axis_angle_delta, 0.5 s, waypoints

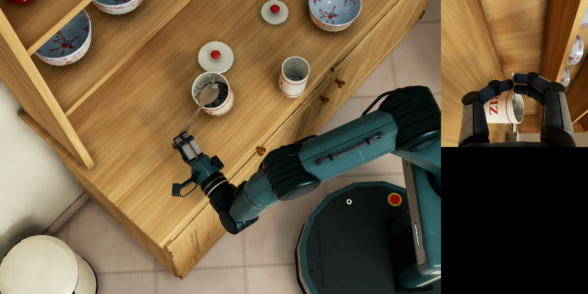R 621 -162 1029, 56 -83 -5, -5 -10 99, 0, tips 0 -9 108, 10 5 109, -10 5 109. Camera 548 343 2408, -2 -33 -94, -100 5 0

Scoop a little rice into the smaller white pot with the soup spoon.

position: -1.2 -2.4 -0.7; rotation: -0.87 0.50 -0.01 10.6; thumb: 0.0 1.4 -1.2; index: 0.0 -1.5 -1.1; middle: 0.0 -1.1 -0.8
